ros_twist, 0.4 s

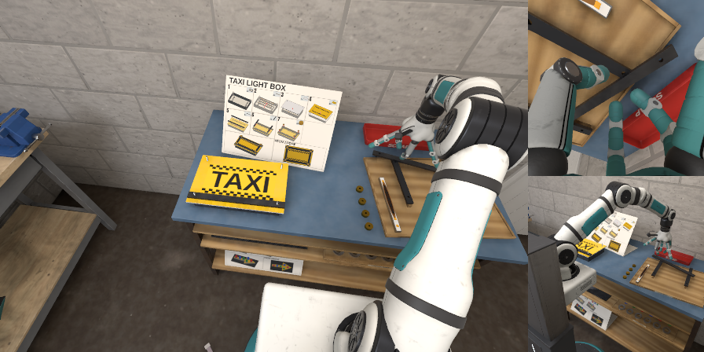R 700 -212 116, -1 0 -100, 96 -28 -1, 36, tips 0 -26 147, 112 -37 129, 15 21 147, -15 21 146, -109 -35 133. Base. Head 8 53. Camera 16 197 796, 59 8 -80, 14 -99 0

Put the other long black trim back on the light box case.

twist: {linear: {x: 0.044, y: -0.178, z: -0.107}, angular: {x: -0.02, y: -0.03, z: 0.08}}
gripper: {position: 0.035}
thumb: {thumb_x: 0.000, thumb_y: 0.000, thumb_z: 0.000}
index: {index_x: 0.000, index_y: 0.000, index_z: 0.000}
middle: {middle_x: 0.000, middle_y: 0.000, middle_z: 0.000}
ring: {ring_x: 0.000, ring_y: 0.000, ring_z: 0.000}
little: {little_x: 0.000, little_y: 0.000, little_z: 0.000}
cmd_vel: {linear: {x: 0.000, y: 0.000}, angular: {z: 0.000}}
head: {pan: 0.00, tilt: 0.00}
